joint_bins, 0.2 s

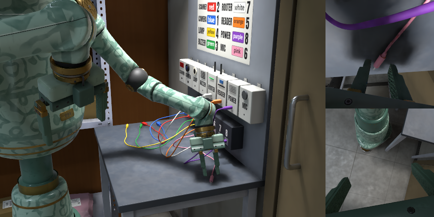R joints 75 59 -69 114 -114 116 -142, 358 -232 1165, -24 26 -93, 39 91 16, 110. L joints 28 27 -32 67 70 -72 -37, 507 258 851, 26 -28 -92, 90 41 13, 32. Torso joints 482. Base. Camera 766 -740 1394, -38 88 -30, 92 39 -2

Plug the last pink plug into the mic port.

128 128 128 128 128 128 128 255 129 125 128 120 127 133 122 73 128 128 128 128
